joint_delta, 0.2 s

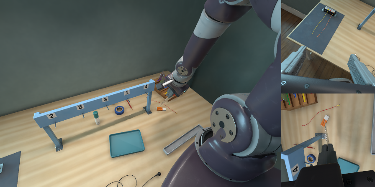R joints 50 -9 69 97 -46 1 107, 283 -459 236, 23 -29 -93, -90 31 -32, 1. L joints 51 -9 47 135 112 42 10, 321 291 315, 70 -12 -70, -16 -99 1, 94. Torso joints 871. Base. Camera 151 48 665, 39 -65 -65, -84 -54 4

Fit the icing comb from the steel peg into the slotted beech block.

R516484532463487519491499 L500512492505509503489500 T501
